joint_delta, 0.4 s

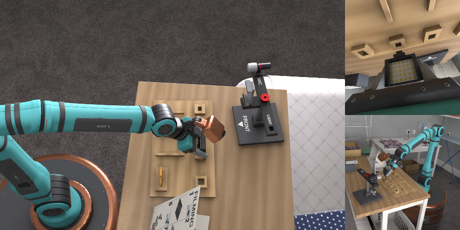R joints -5 -11 123 -15 30 23, 656 23 92, 63 -7 -77, 12 99 1, 72. Camera 502 -669 1482, 4 51 -86, 99 -11 -2

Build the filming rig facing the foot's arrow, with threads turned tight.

R505513423534560456490
